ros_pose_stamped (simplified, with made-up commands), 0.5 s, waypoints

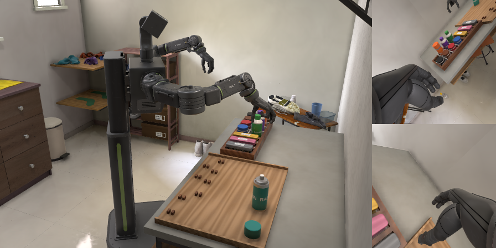R 530 -341 202, 1 1 -100, 97 -25 1, 66, tips 12 0 105, 20 78 105, 5 79 105, -8 34 55, -18 33 50. L 429 331 273, 0 -1 -100, -71 71 -1, 15, tips 13 -25 105, 20 -53 105, 5 -54 105, -9 -34 55, -18 -33 50. Base. Camera -16 -1639 734, 15 92 -37, 99 -16 0
right_pose: {position: {x: 0.5298, y: -0.3406, z: 0.2019}, orientation: {x: -0.791, y: -0.612, z: -0.009, w: 0.001}}
right_gripper: {position: 0.0657}
right_thumb: {thumb_x: 0.0122, thumb_y: 0.0001, thumb_z: 0.1047}
right_index: {index_x: 0.0200, index_y: 0.0781, index_z: 0.1055}
right_middle: {middle_x: 0.0050, middle_y: 0.0785, middle_z: 0.1052}
right_ring: {ring_x: -0.0080, ring_y: 0.0335, ring_z: 0.0550}
right_little: {little_x: -0.0181, little_y: 0.0333, little_z: 0.0495}
left_pose: {position: {x: 0.4292, y: 0.3314, z: 0.2729}, orientation: {x: 0.384, y: -0.923, z: 0.003, w: 0.000}}
left_gripper: {position: 0.0153}
left_thumb: {thumb_x: 0.0130, thumb_y: -0.0254, thumb_z: 0.1047}
left_index: {index_x: 0.0199, index_y: -0.0531, index_z: 0.1053}
left_middle: {middle_x: 0.0051, middle_y: -0.0536, middle_z: 0.1051}
left_ring: {ring_x: -0.0086, ring_y: -0.0342, ring_z: 0.0554}
left_little: {little_x: -0.0182, little_y: -0.0330, little_z: 0.0497}
base: {forward: 0.0000, left: 0.0000, turn_left: 0.000}

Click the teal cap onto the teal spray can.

right_pose: {position: {x: 0.4733, y: -0.4745, z: 0.1893}, orientation: {x: -0.854, y: -0.519, z: -0.002, w: -0.001}}
right_thumb: {thumb_x: 0.0123, thumb_y: 0.0009, thumb_z: 0.1047}
right_index: {index_x: 0.0204, index_y: 0.0785, index_z: 0.1055}
right_middle: {middle_x: 0.0049, middle_y: 0.0779, middle_z: 0.1052}
right_ring: {ring_x: -0.0081, ring_y: 0.0336, ring_z: 0.0548}
right_little: {little_x: -0.0176, little_y: 0.0331, little_z: 0.0489}
left_pose: {position: {x: 0.4291, y: 0.3312, z: 0.2730}, orientation: {x: 0.384, y: -0.923, z: 0.003, w: 0.000}}
left_gripper: {position: 0.0154}
left_thumb: {thumb_x: 0.0124, thumb_y: -0.0249, thumb_z: 0.1040}
left_index: {index_x: 0.0201, index_y: -0.0534, index_z: 0.1053}
left_middle: {middle_x: 0.0050, middle_y: -0.0536, middle_z: 0.1051}
left_ring: {ring_x: -0.0086, ring_y: -0.0343, ring_z: 0.0548}
left_little: {little_x: -0.0180, little_y: -0.0331, little_z: 0.0498}
